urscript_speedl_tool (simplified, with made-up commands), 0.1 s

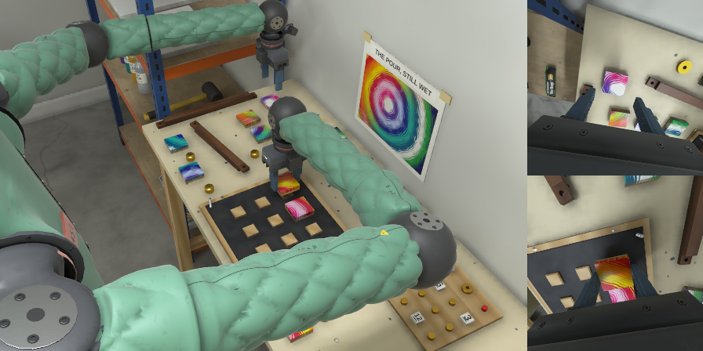R 48 969 972, 0 100 0, 88 0 47, 53. L 18 939 1373, 0 100 -1, 50 0 -86, 68. Base. Camera 1029, -1 70 72, 100 1 0

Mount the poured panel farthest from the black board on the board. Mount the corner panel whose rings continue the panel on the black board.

right: speedl(in_tool([0.000, 0.000, 0.000, 0.00, 0.00, 0.00]), a=5)
right: rq_move(154)
left: speedl(in_tool([0.002, -0.004, 0.072, 0.01, 0.01, 0.10]), a=5)
left: rq_move(97)
set_base([0.000, 0.000, 0.00])
